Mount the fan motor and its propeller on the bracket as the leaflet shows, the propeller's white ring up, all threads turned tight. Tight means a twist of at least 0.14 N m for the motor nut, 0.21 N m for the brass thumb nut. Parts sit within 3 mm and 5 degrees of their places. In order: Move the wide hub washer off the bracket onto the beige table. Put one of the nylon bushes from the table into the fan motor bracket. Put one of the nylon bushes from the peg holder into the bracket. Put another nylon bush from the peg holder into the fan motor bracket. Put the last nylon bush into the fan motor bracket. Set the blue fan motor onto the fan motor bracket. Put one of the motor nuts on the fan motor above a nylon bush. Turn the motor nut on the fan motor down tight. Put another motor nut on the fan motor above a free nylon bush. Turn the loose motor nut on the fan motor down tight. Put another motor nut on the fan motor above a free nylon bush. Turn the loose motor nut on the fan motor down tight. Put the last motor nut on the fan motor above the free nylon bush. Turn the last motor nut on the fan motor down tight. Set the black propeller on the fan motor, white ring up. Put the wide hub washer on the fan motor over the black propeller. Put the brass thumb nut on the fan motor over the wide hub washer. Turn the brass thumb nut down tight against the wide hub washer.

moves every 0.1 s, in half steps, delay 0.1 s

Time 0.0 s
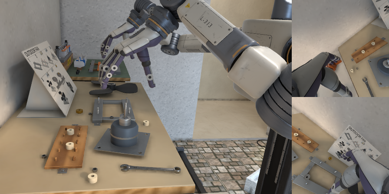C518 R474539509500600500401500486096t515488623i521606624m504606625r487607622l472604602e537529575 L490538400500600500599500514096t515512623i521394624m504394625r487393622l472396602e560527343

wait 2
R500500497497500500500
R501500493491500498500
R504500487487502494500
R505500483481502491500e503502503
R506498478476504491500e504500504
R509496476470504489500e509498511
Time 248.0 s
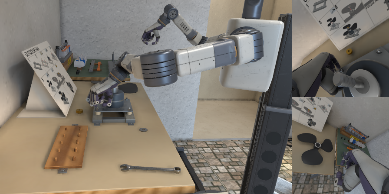C518 R511538625500600500403500525010t517529607i517565608m506544574r490540566l479539560e597536648 L458592496499600499597501524010t517471606i518435607m506457574r490460566l478461559e510532423

L488502495
L488510495
L494520497e500500500
L499520499
hold
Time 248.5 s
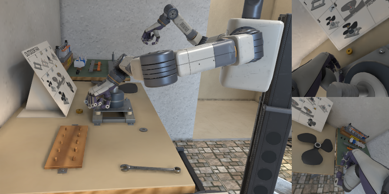C518 R511538625500600500403500525010t517529607i517565608m506544574r490540566l479539560e597536648 L456595495499600499597501523010t517471606i518435607m506457574r490460566l478461559e510532424

L500502500
Lt500499500i500501500
Lt500495500i500504501
hold
Li500505500
Lt500498500i501505500
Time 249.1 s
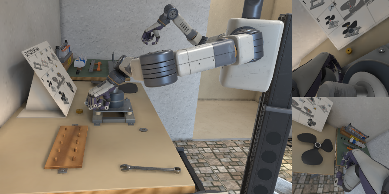C518 R511538625500600500403500525010t517529607i517565608m506544574r490540566l479539560e597536648 L456595495499600499597501524004t517467606i518438608m506457574r490460566l478461559e510533424

Li501505500
Lt500503500i500503500
Lt501489493i502512492m500499498r500500499l501500499
Lt503476484i505522482m501500497r500500497l501500497
Lt505469477i507528474m501500497
Lt505470477m500500497r500500497
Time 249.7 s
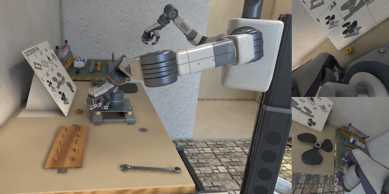C518 R511538625500600500403500525010t517529607i517565608m506544574r490540566l479539560e597536648 L456595495499600499597501524001t517465606i518442608m507457572r490460564l479461557e510533424

L500500500500508500500t505469475i508530472m500500497r500500497l501500498
L499502501500520500500m500500497l501499498
L497502500500528500500m500500497r500500497l500499498
L497502500500532500500m500500497r500500497l500500498
L496502499500532500500
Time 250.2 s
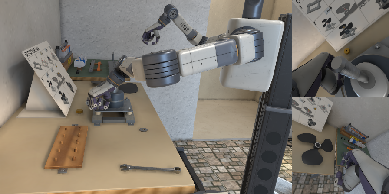C518 R511538625500600500403500525010t517529607i517565608m506544574r490540566l479539560e597536648 L456595495499600500600501508000t518464606i518440608m506457567r490460560l479460554e512532420

L494502500500532500500m500500497r500499497l500499498
L494502500500532500500
L494502500500534500500
L494502500500534500500m500499498r500499499l500499499
L496502502500532500500
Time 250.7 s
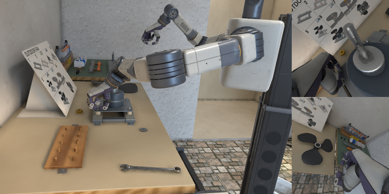C518 R511538625500600500403500525010t517529607i517565608m506544574r490540566l479539560e597536648 L456595495499600500598501481000t519464606i518441608m506456564r490459557l478459552e515531415

L496502502500528500500e506488487
L496502502500520500500m500499500r499499499
L499502501500494500500
hold
hold
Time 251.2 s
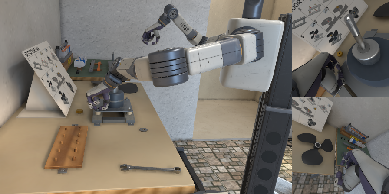C518 R511538625500600500403500525010t517529607i517565608m506544574r490540566l479539560e597536648 L456595495499600500597501474001t518463606i518440608m506455563r490458556l478458551e515530414

hold
hold
L497502500500510500500
L497502500500518500500
L497502500500524500500
L497502500500526500500
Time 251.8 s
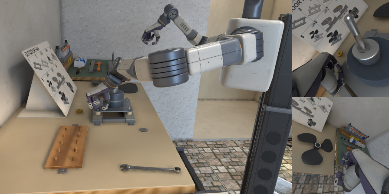C518 R511538625500600500403500525010t517529607i517565608m506544574r490540566l479539560e597536648 L456595495499600500594501467001t519463606i518440608m506455563r490458556l478458551e516529413

L499502501500528500500
L499502501500526500500
L497502503500518500500i509532470r500499500
hold
hold
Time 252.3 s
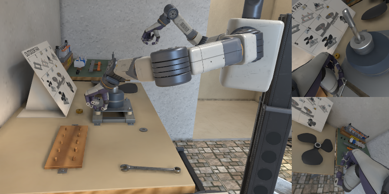C518 R511538624500600500403500525010t517529607i517565608m506544574r490540566l479539560e597536648 L456595494499600501587501451001t520464606i518440609m506455563r490458556l478458551e517528411

hold
L499500501500500500500
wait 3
Lt500481487i505523484
Lt500496498i501505498
Lt500502500i500498500
Lt500504500i499495500
L500502500t500507501i499493500m500501502r500501501l500501501
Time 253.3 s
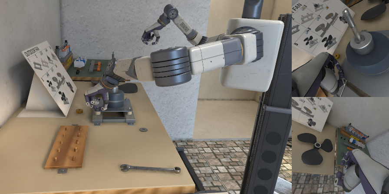C518 R511538625500600500403500525010t517529607i517565608m506544574r490540566l479539560e597536648 L456595495499600501587501451003t520465606i518440609m506455563r490457556l478458551e517528411

Lt498507500i499495499m500501505r500502504l500502504
Lt498504500i500499499m500502507r500501503l500501503
Lt498501500m500501507r500501507l501502504
L500496500t499499500m500500506l501502503
L499484501499502499500t499499500l501501503
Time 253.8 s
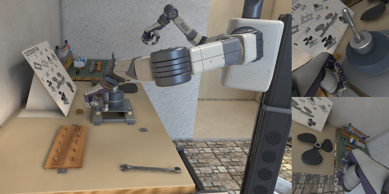C518 R511538625500600500403500525010t517529607i517565608m506544574r490540566l479539560e597536648 L456595494499600501587501451010t518471607i517435608m506457571r490459562l478461556e517528411

L490476508499506499500t498509501i499491500r500500502
L471476514499514499500t499510502m500500501r500500502l501500502
L452482523500520500500t499509501i499492500m500500501l500500502
L432492530500524500500t500503499
L426504533500526500500
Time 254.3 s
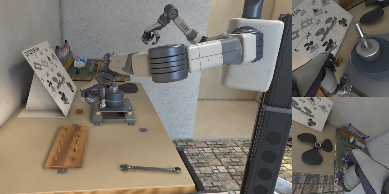C518 R511538625500600500403500525010t517529607i517565608m506544574r490540566l479539560e597536648 L449591498500600500581500442024t517480608i516426608m506457574r490460566l479462559e513527417

L431512531500526500500
L445518525500522500500
L460518517500516500500
L474514511500510500500
L487506505500506500500
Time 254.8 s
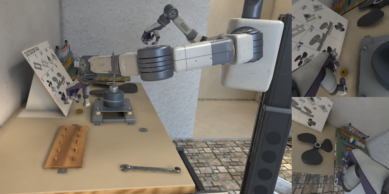C518 R511538625500600500403500525010t517529607i517565608m506544574r490540566l479539560e597536648 L436594504501600500570499429024t517480607i516426608m506456574r490460566l478461560e508530428

L496504502
hold
hold
L501512499e500498500
L501526496500498503500
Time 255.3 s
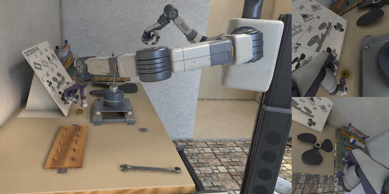C518 R511538625500600500403500525010t517529607i517565608m506544574r490540566l479539560e597536648 L434595505501600500568499427024t517480607i516426608m506456574r490460566l478461560e507531430

L501536496
L501536499
L500530500
L500520500
L500512500
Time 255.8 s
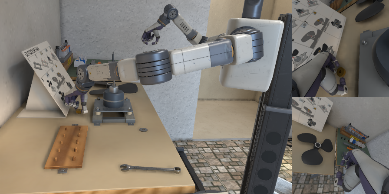C518 R511538625500600500403500525010t517529607i517565608m506544574r490540566l479539560e597536648 L434602504500600500569500428024t517480607i516426608m506456574r490460566l478461560e507534431

hold
hold
Lt500495500i501505500
Lt501490500
Li501505500
